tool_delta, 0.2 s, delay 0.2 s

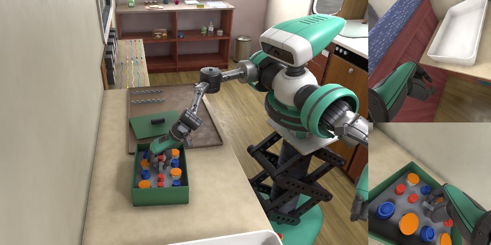R -88 711 805, -4 100 1, -99 -3 -10, 10, tips 16 33 124, 24 59 125, 7 58 125, -10 43 56, -22 42 51. L 425 574 476, 0 100 0, 52 0 86, 4, tips 15 -33 124, 16 -61 125, 6 -43 74, -10 -40 66, -21 -39 60. Base. Camera 779, 0 54 84, 100 0 0

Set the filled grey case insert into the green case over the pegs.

R500500502500500500514t500492500i500508500m500509500r500499501l500499502 L500500500500500500499t500499500i500500500m500500500r500500500l500500500 B500500500
